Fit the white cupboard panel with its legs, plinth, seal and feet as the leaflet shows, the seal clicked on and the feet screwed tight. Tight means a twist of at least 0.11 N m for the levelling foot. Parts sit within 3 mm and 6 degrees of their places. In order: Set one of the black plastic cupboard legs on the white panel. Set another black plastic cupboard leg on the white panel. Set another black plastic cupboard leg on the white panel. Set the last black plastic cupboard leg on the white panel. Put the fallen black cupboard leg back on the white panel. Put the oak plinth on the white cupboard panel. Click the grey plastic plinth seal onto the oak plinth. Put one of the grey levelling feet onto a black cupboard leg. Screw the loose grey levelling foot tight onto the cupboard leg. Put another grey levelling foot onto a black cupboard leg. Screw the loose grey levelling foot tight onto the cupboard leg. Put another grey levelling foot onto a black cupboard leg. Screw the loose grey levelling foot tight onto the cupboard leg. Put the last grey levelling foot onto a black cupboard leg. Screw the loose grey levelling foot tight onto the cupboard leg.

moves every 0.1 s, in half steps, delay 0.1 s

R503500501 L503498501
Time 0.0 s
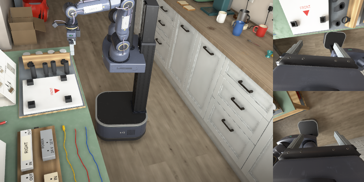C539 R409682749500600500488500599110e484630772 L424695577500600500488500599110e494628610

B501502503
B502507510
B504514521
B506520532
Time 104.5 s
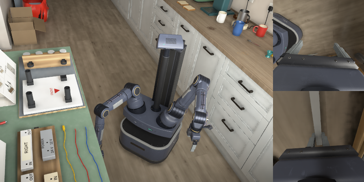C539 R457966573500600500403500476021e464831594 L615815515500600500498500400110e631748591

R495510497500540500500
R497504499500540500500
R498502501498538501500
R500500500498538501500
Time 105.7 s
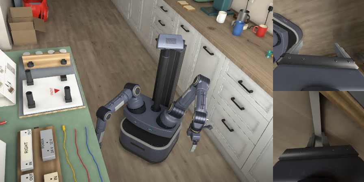C539 R456968573500600500417500556021e469834590 L615815515500600500498500400110e631748591

R500500500500540500500
R500500500500540500500
R500498500498538501500
R500498500498534501500
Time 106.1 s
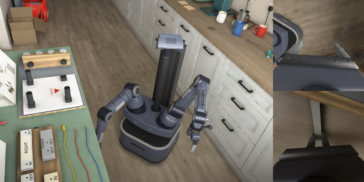C539 R456968573500600500440500580021e471834589 L615815515500600500498500400110e631748591

R500498500500528500500
R500500500500526500500
R500498500500526500500
R500498500500526500500
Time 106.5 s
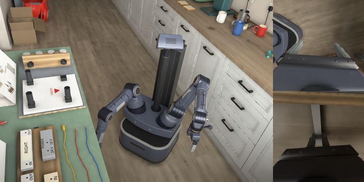C539 R456968573500600500456500590021e472834588 L615815515500600500498500400110e631748591

R500498500500526500500
R500498500498526501500
R500498500498526501500
R500498500500526500500
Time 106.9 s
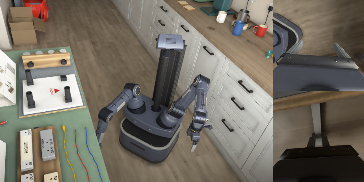C539 R456968573500600500476500597021e473834588 L615815515500600500498500400110e631748591

R500500500500526500500
R500500500501526502500
R500498500501526502500
R499498498500526500500
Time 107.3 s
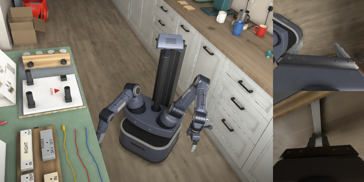C539 R456968573500600500495500600021e474834587 L615815515500600500498500400110e631748591

R498498501500526500500
R501500502500526500500
R503498501500528500500
R500498500498526501500
